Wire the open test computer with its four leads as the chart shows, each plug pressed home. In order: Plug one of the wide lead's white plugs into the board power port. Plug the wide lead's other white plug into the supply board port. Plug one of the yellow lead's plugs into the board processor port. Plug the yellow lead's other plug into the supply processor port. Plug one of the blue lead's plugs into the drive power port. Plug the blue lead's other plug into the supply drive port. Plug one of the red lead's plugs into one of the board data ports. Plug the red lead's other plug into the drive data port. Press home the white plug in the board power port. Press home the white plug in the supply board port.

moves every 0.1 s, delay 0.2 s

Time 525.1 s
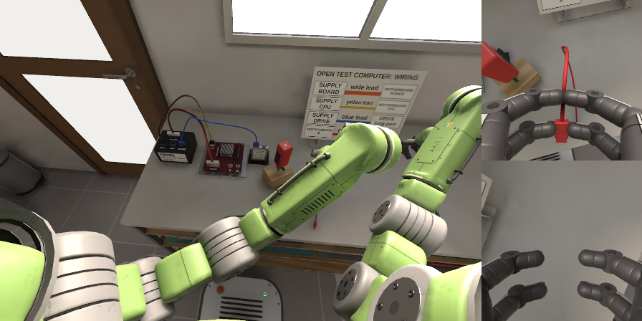C555 R642634340525596508530500404032t519476631i518524631m482524630r482476630e581603280 L560619328517587546594500466000t518508631i518495632m482488630r482513630e491606269

R492504499498506509500 L500462504512495496500
R492505499498506509500 L499462504512495497500
R492505499499507509500 L499462504512495498500
R492505499499507509500 L499462503511495498500
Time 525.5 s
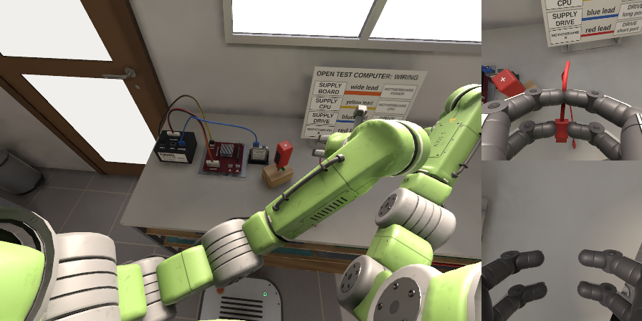C555 R639636340514599502520500402032t519476631i518524631m482524630r482476630e583600282 L561604331518576562596499472000t519508632i518495632m482487630r482513630e493603267

R492505499499506509500 L499462503511495497500r500471478
R491506499499506509500 L499463503511495498500
R491505499499507508500 L499465503510495498500
R491505499500507508500 L499467502509495498500
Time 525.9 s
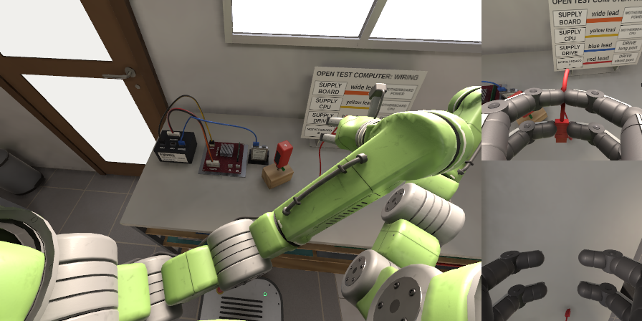C555 R636639340501600500511500401032t519476631i518524631m482524630r482476630e586598283 L561588333516565574598500479000t519508632i518495632m482487630r482513630e496599266

R491505499500506509500e506494500 L499470501508496499500e506495499
R491505499500506509500 L499473501507496499500
R490506498500507509500 L499476501507497499500
R489508498501507509500 L498480500506497499500
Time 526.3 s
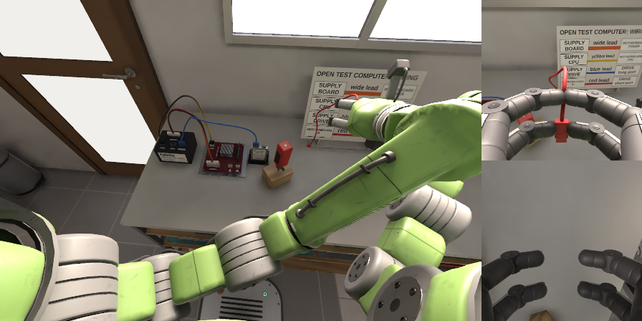C555 R632642340489599500502500400032t519476631i518524631m482524630r482476630e588597284 L561576335512556582599500485000t519508632i518495632m482487630r482513630e500595265

R489506499501506508500 L498483500505498499500
R489506499501504506500 L498486500504498499500
R490505500500503504500 L498489500503499499500
R492504500 L498492499502499500500
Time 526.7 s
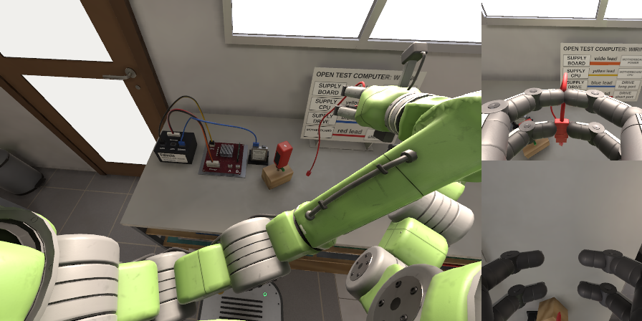C555 R628646340477597502493500400032t519476631i518524631m482524630r482476630e590597283 L561568336509549587599500489000t519508632i518495632m482487630r482513630e502592264

R494502500 L498495499
L499498499
R498499499 L499499499
hold
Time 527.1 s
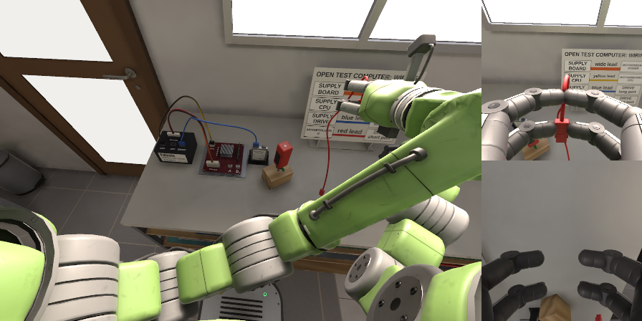C555 R625648341475597502491500400032t519476631i518524631m482524630r482476630e589599283 L561565336508547588600500490000t519508632i518495632m482487630r482513630e503590264

hold
hold
hold
L497499498
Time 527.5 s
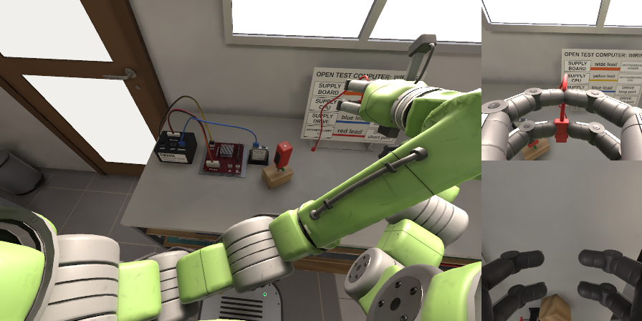C555 R625648341475597502491500400032t519476631i518524631m482524630r482476630e589599283 L561565336508547588600500490000t519508632i518495632m482487630r482513630e503590264

hold
hold
hold
hold
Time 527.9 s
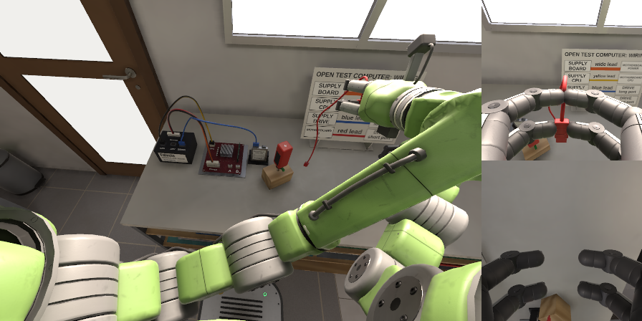C555 R625648341475597502491500400032t519476631i518524631m482524630r482476630e589599283 L560565336508547588600500490000t519508632i518495632m482487630r482513630e503590264

hold
hold
hold
hold
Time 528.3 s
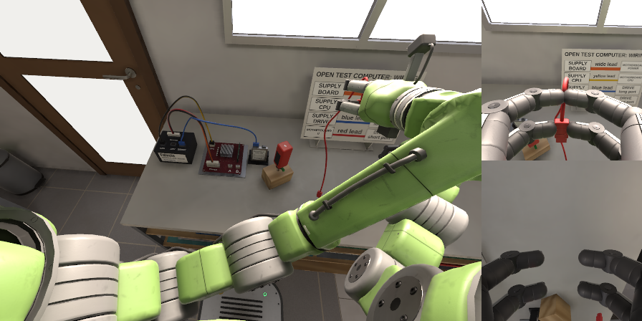C555 R625648341475597502491500400032t519476631i518524631m482524630r482476630e589599283 L560565336508547588600500490000t519508632i518495632m482487630r482513630e503590264

hold
hold
hold
hold
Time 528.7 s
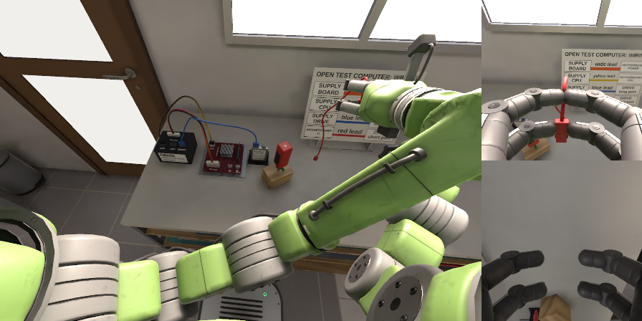C555 R625648341475597502491500400032t519476631i518524631m482524630r482476630e589599283 L560565336508547588600500490000t519508632i518495632m482487630r482513630e503590264

hold
hold
hold
hold
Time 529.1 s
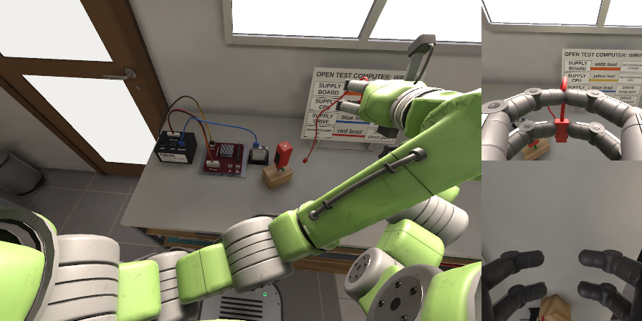C555 R625648341475597502491500400032t519476631i518524631m482524630r482476630e589599283 L560565336508547588600500490000t519508632i518495632m482487630r482513630e503590264

hold
hold
hold
hold
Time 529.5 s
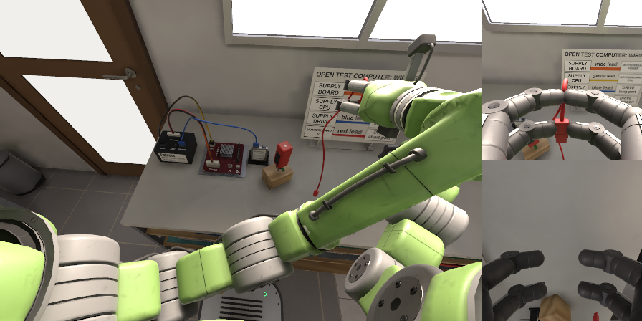C555 R625648341475597502491500400032t519476631i518524631m482524630r482476630e589599283 L560565336508547588600500490000t519508632i518495632m482487630r482513630e503590264

hold
hold
hold
hold
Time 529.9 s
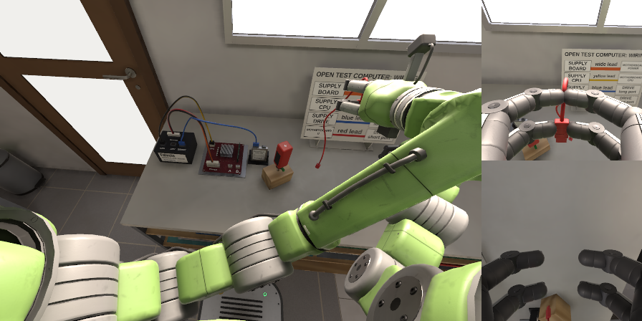C555 R625648341475597502491500400032t519476631i518524631m482524630r482476630e589599283 L560565336508547588600500490000t519508632i518495632m482487630r482513630e503590264

hold
hold
hold
hold
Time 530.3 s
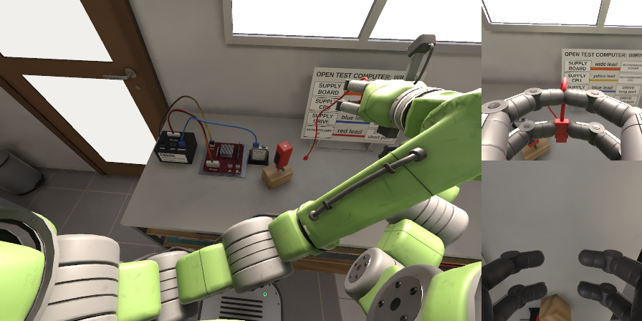C555 R625648341475597502491500400032t519476631i518524631m482524630r482476630e589599283 L560565336508547588600500490000t519508632i518495632m482487630r482513630e503590264

hold
hold
hold
hold
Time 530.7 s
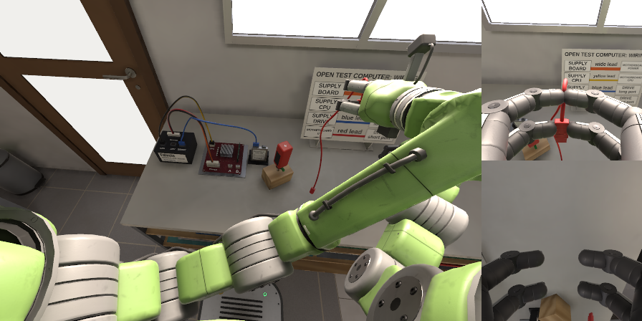C555 R625648341475597502491500400032t519476631i518524631m482524630r482476630e589599283 L560565336508547588600500490000t519508632i518495632m482487630r482513630e503590264

hold
hold
hold
hold
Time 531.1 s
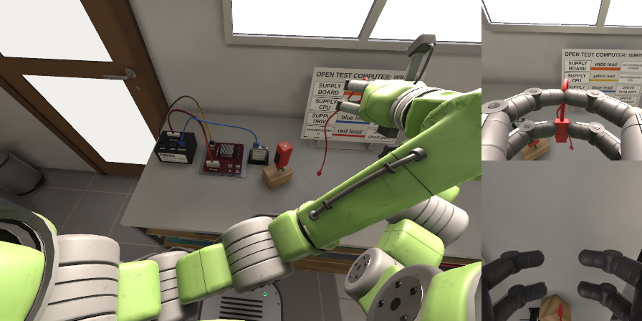C555 R625648341475597502491500400032t519476631i518524631m482524630r482476630e589599283 L560565336508547588600500490000t519508632i518495632m482487630r482513630e503590264

hold
hold
hold
hold
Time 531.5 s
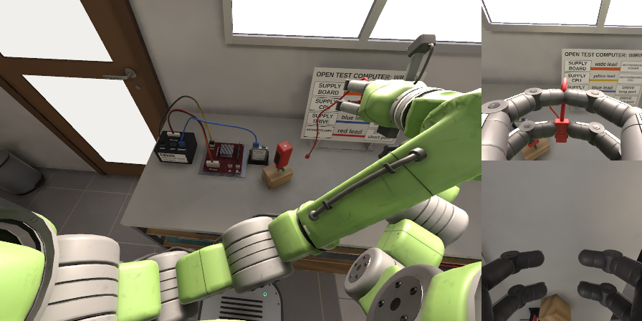C555 R625648341475597502491500400032t519476631i518524631m482524630r482476630e589599283 L560565336508547588600500490000t519508632i518495632m482487630r482513630e503590264

hold
hold
hold
hold
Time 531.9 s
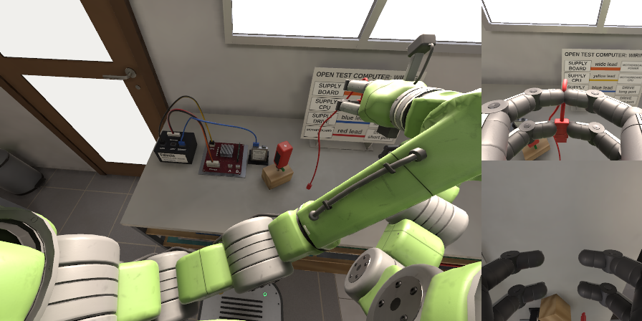C555 R625648341475597502491500400032t519476631i518524631m482524630r482476630e589599283 L560565336508547588600500490000t519508632i518495632m482487630r482513630e503590264

hold
hold
hold
hold
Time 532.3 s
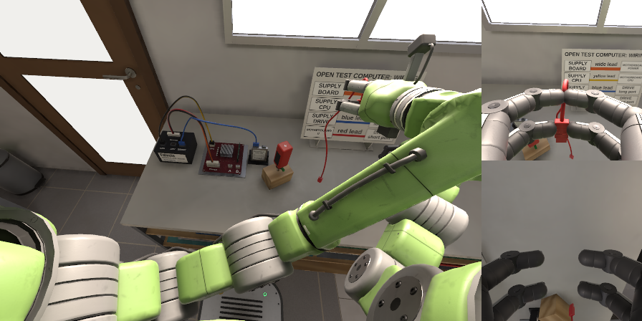C555 R625648341475597502491500400032t519476631i518524631m482524630r482476630e589599283 L560565336508547588600500490000t519508632i518495632m482487630r482513630e503590264

hold
hold
hold
hold
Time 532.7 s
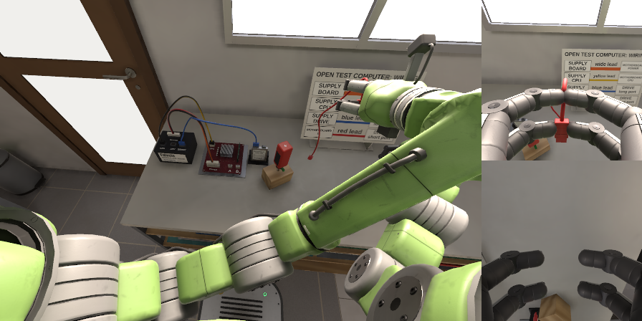C555 R625648341475597502491500400032t519476631i518524631m482524630r482476630e589599283 L560565336508547588600500490000t519508632i518495632m482487630r482513630e503590264

hold
hold
hold
hold
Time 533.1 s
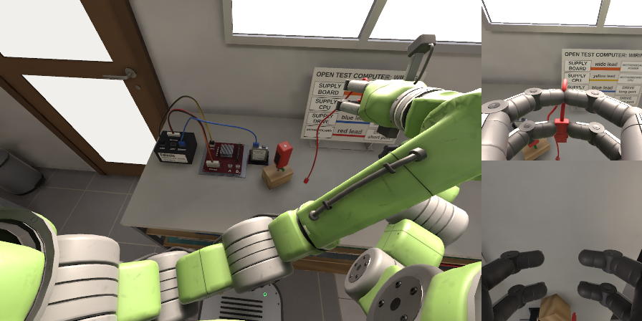C555 R625648341475597502491500400032t519476631i518524631m482524630r482476630e589599283 L560565336508547588600500490000t519508632i518495632m482487630r482513630e503590264

hold
hold
hold
hold
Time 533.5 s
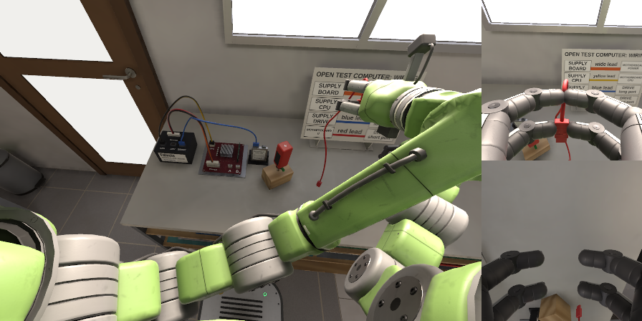C555 R625648341475597502491500400032t519476631i518524631m482524630r482476630e589599283 L560565336508547588600500490000t519508632i518495632m482487630r482513630e503590264

hold
hold
hold
Lt500479482
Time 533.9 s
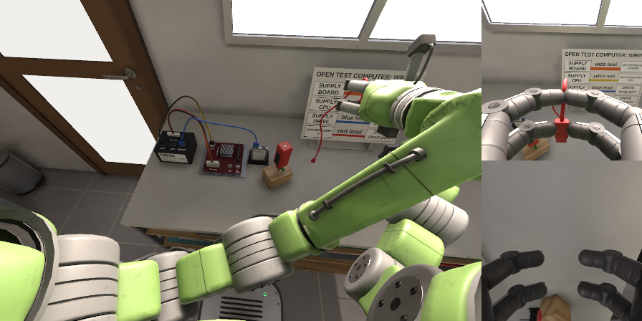C555 R625648341475597502491500400032t519476631i518524631m482524630r482476630e589599283 L560565336508547588600500490000t519508632i518495632m482487630r482513630e503590264

hold
hold
hold
hold
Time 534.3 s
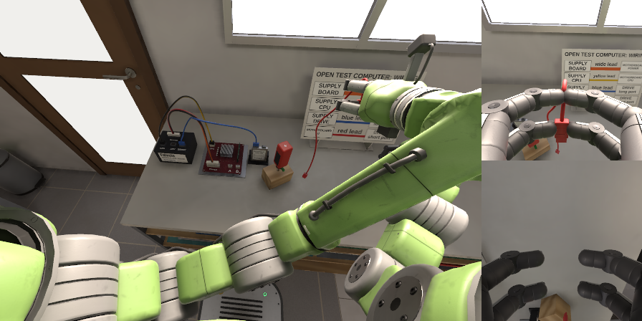C555 R625648341475597502491500400032t519476631i518524631m482524630r482476630e589599283 L560565336508547588600500490000t519508632i518495632m482487630r482513630e503590264

hold
hold
hold
hold
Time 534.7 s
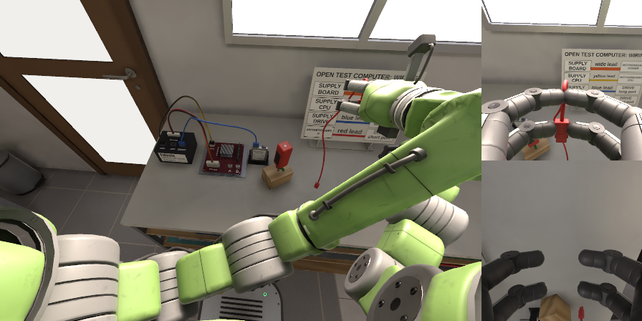C555 R625648341475597502491500400032t519476631i518524631m482524630r482476630e589599283 L560565336508547588600500490000t519508632i518495632m482487630r482513630e503590264

hold
hold
hold
hold
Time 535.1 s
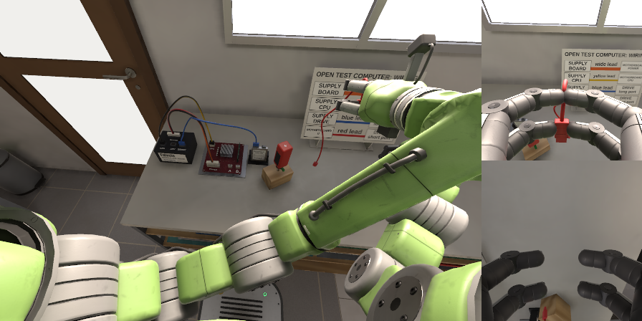C555 R625648341475597502491500400032t519476631i518524631m482524630r482476630e589599283 L560565336508547588600500490000t519508632i518495632m482487630r482513630e503590264

hold
hold
hold
hold
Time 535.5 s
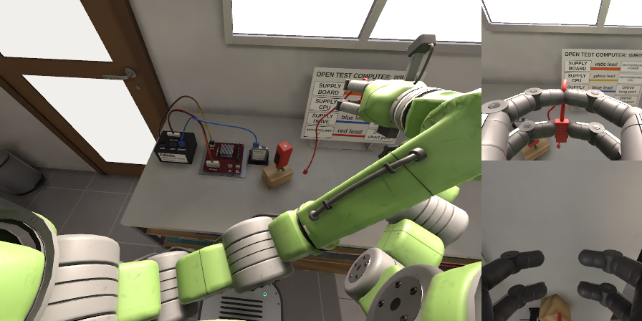C555 R625648341475597502491500400032t519476631i518524631m482524630r482476630e589599283 L560565336508547588600500490000t519508632i518495632m482487630r482513630e503590264

hold
hold
hold
hold
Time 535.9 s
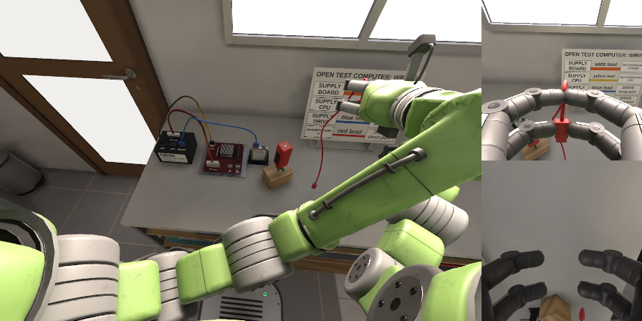C555 R625648341475597502491500400032t519476631i518524631m482524630r482476630e589599283 L560565336508547588600500490000t519508632i518495632m482487630r482513630e503590264

hold
hold
hold
hold
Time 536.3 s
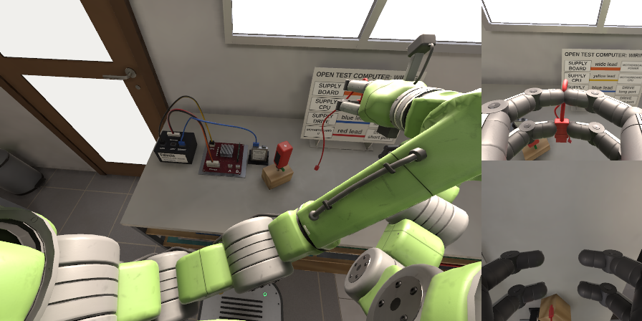C555 R625648341475597502491500400032t519476631i518524631m482524630r482476630e589599283 L560565336508547588600500490000t519508632i518495632m482487630r482513630e503590264

hold
hold
hold
hold
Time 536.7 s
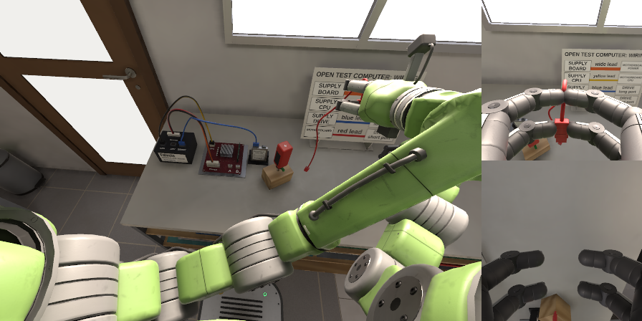C555 R625648341475597502491500400032t519476631i518524631m482524630r482476630e589599283 L560565336508547588600500490000t519508632i518495632m482487630r482513630e503590264

hold
hold
hold
hold
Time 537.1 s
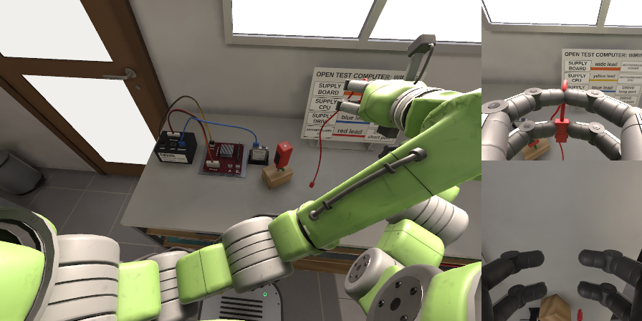C555 R625648341475597502491500400032t519476631i518524631m482524630r482476630e589599283 L560565336508547588600500490000t519508632i518495632m482487630r482513630e503590264

hold
hold
hold
hold
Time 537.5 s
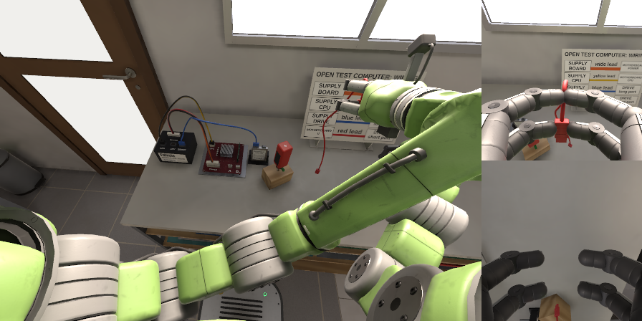C555 R625648341475597502491500400032t519476631i518524631m482524630r482476630e589599283 L560565336508547588600500490000t519508632i518495632m482487630r482513630e503590264

hold
hold
hold
hold
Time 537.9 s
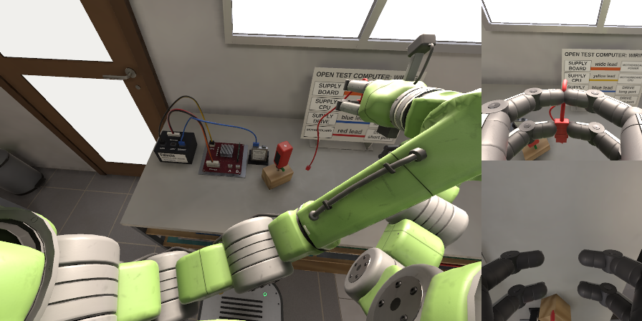C555 R625648341475597502491500400032t519476631i518524631m482524630r482476630e589599283 L560565336508547588600500490000t519508632i518495632m482487630r482513630e503590264

hold
hold
hold
hold
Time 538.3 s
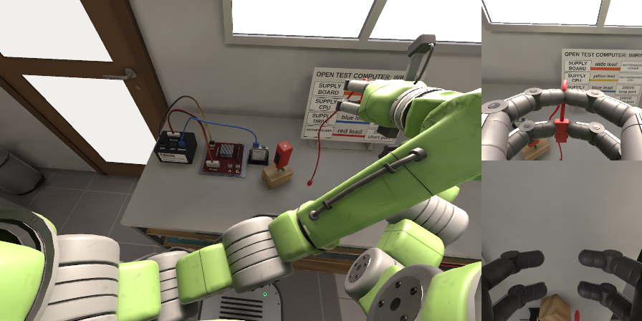C555 R625648341475597502491500400032t519476631i518524631m482524630r482476630e589599283 L560565336508547588600500490000t519508632i518495632m482487630r482513630e503590264

hold
hold
hold
hold
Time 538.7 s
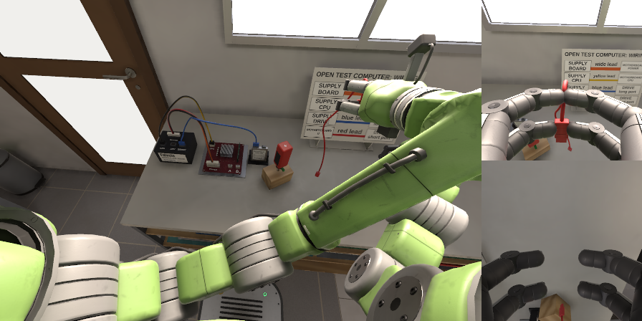C555 R625648341475597502491500400032t519476631i518524631m482524630r482476630e589599283 L560565336508547588600500490000t519508632i518495632m482487630r482513630e503590264

hold
hold
hold
hold
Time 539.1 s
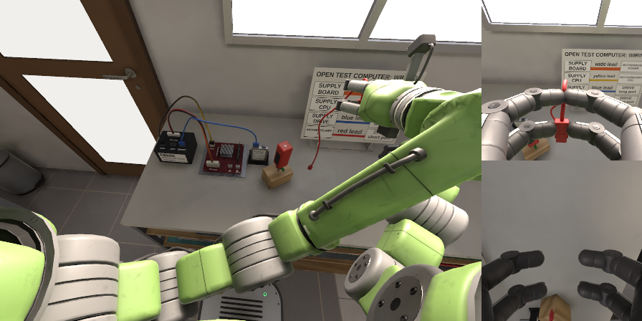C555 R625648341475597502491500400032t519476631i518524631m482524630r482476630e589599283 L560565336508547588600500490000t519508632i518495632m482487630r482513630e503590264

hold
hold
hold
hold
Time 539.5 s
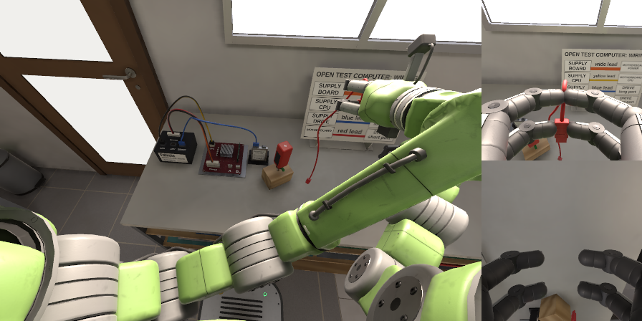C555 R625648341475597502491500400032t519476631i518524631m482524630r482476630e589599283 L560565336508547588600500490000t519508632i518495632m482487630r482513630e503590264

hold
hold
hold
hold
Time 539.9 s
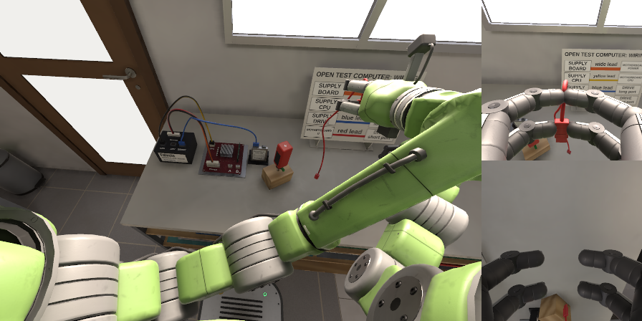C555 R625648341475597502491500400032t519476631i518524631m482524630r482476630e589599283 L560565336508547588600500490000t519508632i518495632m482487630r482513630e503590264

hold
hold
hold
hold
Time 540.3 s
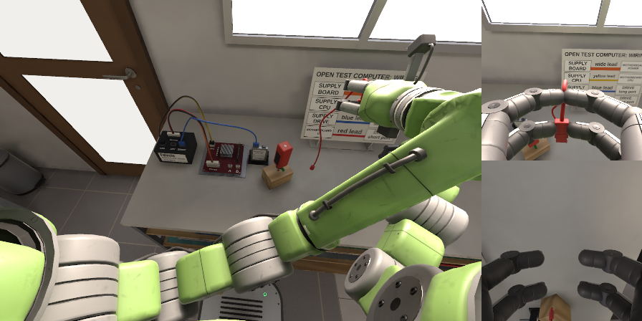C555 R625648341475597502491500400032t519476631i518524631m482524630r482476630e589599283 L560565336508547588600500490000t519508632i518495632m482487630r482513630e503590264

hold
hold
hold
hold
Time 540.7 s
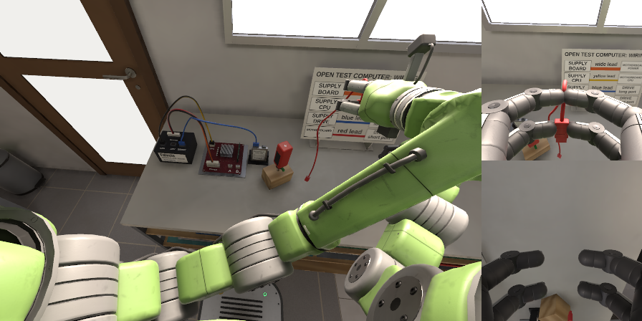C555 R625648341475597502491500400032t519476631i518524631m482524630r482476630e589599283 L560565336508547588600500490000t519508632i518495632m482487630r482513630e503590264

hold
hold
hold
hold
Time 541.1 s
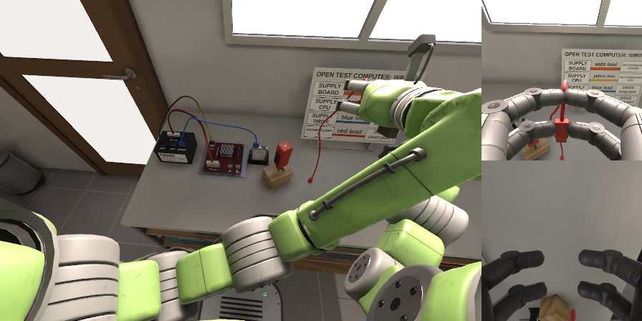C555 R625648341475597502491500400032t519476631i518524631m482524630r482476630e589599283 L560565336508547588600500490000t519508632i518495632m482487630r482513630e503590264

hold
hold
hold
hold
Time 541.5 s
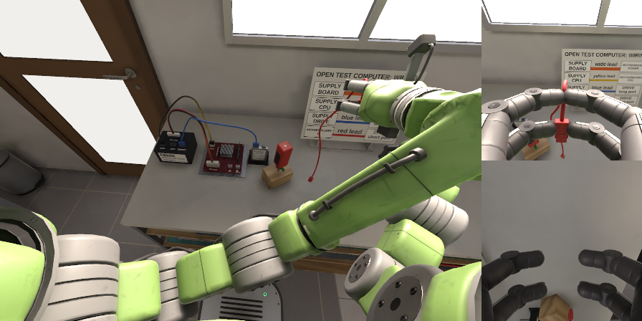C555 R625648341475597502491500400032t519476631i518524631m482524630r482476630e589599283 L560565336508547588600500490000t519508632i518495632m482487630r482513630e503590264

hold
hold
hold
hold
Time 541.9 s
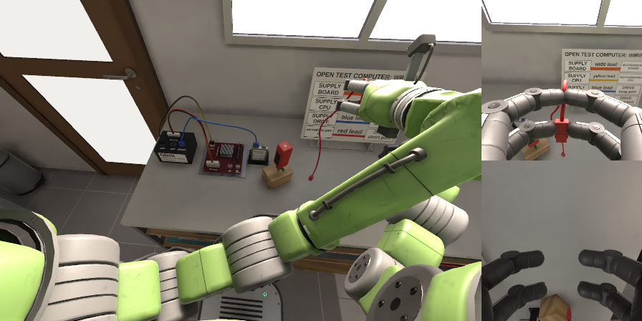C555 R625648341475597502491500400032t519476631i518524631m482524630r482476630e589599283 L560565336508547588600500490000t519508632i518495632m482487630r482513630e503590264

hold
hold
hold
hold
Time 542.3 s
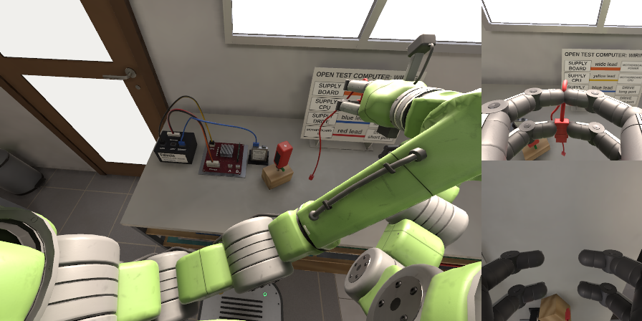C555 R625648341475597502491500400032t519476631i518524631m482524630r482476630e589599283 L560565336508547588600500490000t519508632i518495632m482487630r482513630e503590264

hold
hold
hold
hold
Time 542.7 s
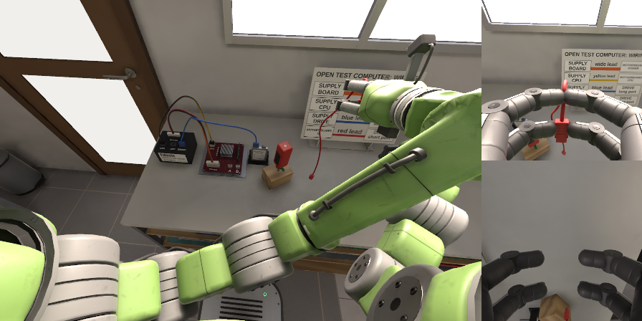C555 R625648341475597502491500400032t519476631i518524631m482524630r482476630e589599283 L560565336508547588600500490000t519508632i518495632m482487630r482513630e503590264

hold
hold
hold
hold
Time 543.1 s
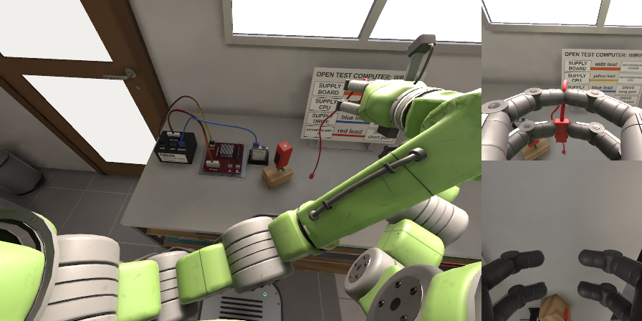C555 R625648341475597502491500400032t519476631i518524631m482524630r482476630e589599283 L560565336508547588600500490000t519508632i518495632m482487630r482513630e503590264

hold
R495500498500502501500
R490502497500505501500
R482505496500508502500
R475508495499511503500
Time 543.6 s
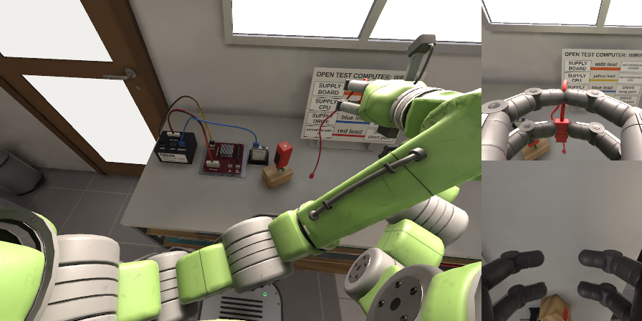C555 R625648341474597502490500401032t519476631i518524631m482524630r482476630e589600283 L560565336508547588600500490000t519508632i518495632m482487630r482513630e503590264

R469511494499514504500
R466512494499515505500
R465513494499514505500
R465512494499514504500
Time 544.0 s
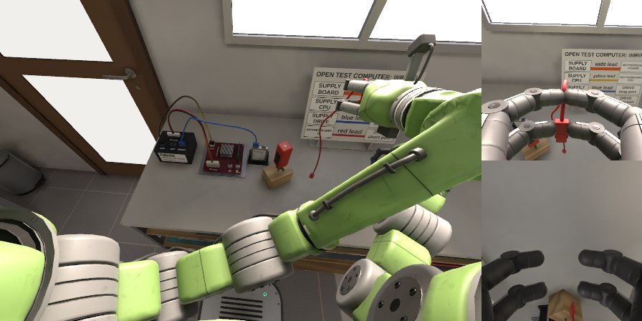C555 R616651339472596506475498403032t519476631i518524631m482524630r482476630e583606279 L560565336508547588600500490000t519508632i518495632m482487630r482513630e503590264

R464513494499512504500
R463513494499511504500
R463514495499509503500
R462513496500506503500
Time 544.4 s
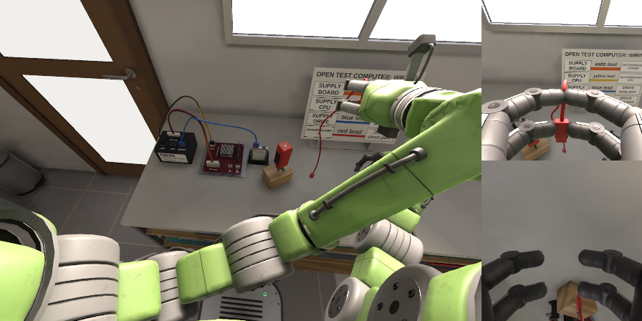C555 R602657337468594511457496410032t519476631i518524631m482524630r482476630e575617272 L560565336508547588600500490000t519508632i518495632m482487630r482513630e503590264

R462513498500503502500
R463511500
R466508504
R469505507
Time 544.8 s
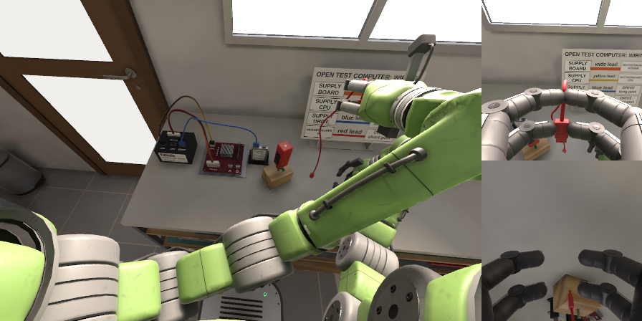C555 R587662336466593514448494415032t519476631i518524631m482524630r482476630e566626266 L561565336508547588600500490000t519508632i518495632m482487630r482513630e504590264

R473502509
R478501509
R483500508
R486499506
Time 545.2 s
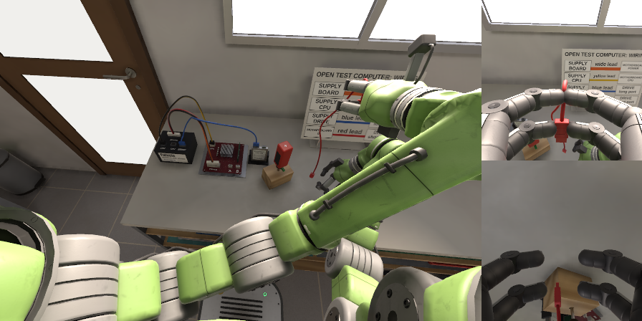C555 R574665339466593513448493415032t519476631i518524631m482524630r482476630e562630265 L561565336508547588600500490000t519508632i518495632m482487630r482513630e504590264

R490498504
R494499502
hold
hold
